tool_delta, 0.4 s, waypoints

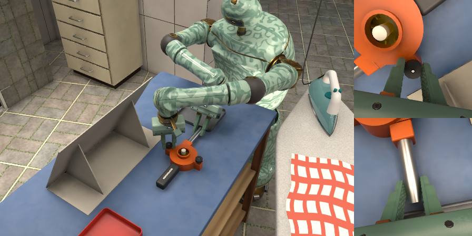R 84 882 937, -31 83 -47, -84 0 55, 24. L -30 855 837, 1 100 0, -99 1 -14, 25. Base. Camera 1722, 0 66 76, 100 0 0

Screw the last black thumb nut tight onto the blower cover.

R500501501500501500477 L500500501500500531475 B500500500
